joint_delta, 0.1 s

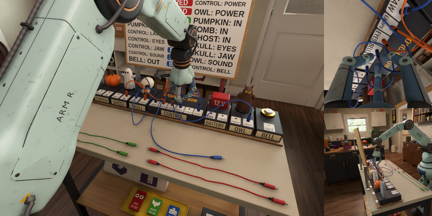R joints 7 29 80 3 50 -8, 590 -65 102, 18 0 -98, 98 0 18, 22, tips 0 -19 146, 17 9 146, -16 10 146. Torso joints 200. Base. Camera -41 -224 491, 77 30 -56, 36 -93 0

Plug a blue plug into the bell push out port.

R502476495500529499501t500500500i500500500m500500500 B500500500
